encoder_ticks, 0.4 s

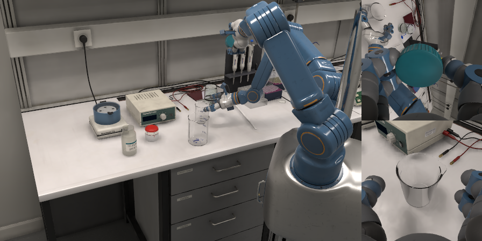R joints 48 48 2 110 -46 -51 84, 523 -436 103, 92 -1 -39, -1 -100 0, 92, tips 0 -58 116, 15 57 117, -15 57 117. L joints -29 39 38 96 -80 30 -122, 411 -303 461, 50 -66 -56, 34 -45 83, 45, tips 0 33 116, 15 -34 117, -15 -34 117. Torso joints 332. Camera 85 1191 882, 30 -83 -46, -94 -35 1
2590,2599,2072,3295,1530,1466,3002,92,0,-58,116,15,57,117,-15,57,117,1723,2493,2478,3138,1139,2388,661,45,0,33,116,15,-34,117,-15,-34,117,332

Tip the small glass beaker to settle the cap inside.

2588,2733,2084,3163,1531,1444,2994,82,0,-55,116,15,54,117,-15,54,117,1723,2493,2478,3138,1139,2388,662,29,0,16,109,0,-18,109,0,-20,111,332
